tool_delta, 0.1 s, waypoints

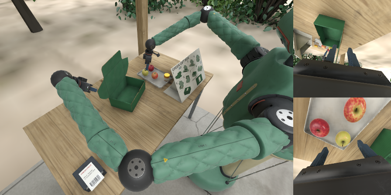R -10 731 1057, -17 98 -1, 7 0 -100, 93. L -336 561 575, 24 81 53, -93 3 37, 35. Base. Camera 843, -1 74 67, 100 1 0

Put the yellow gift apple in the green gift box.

R498502531 L500500500500500500500 B500500501
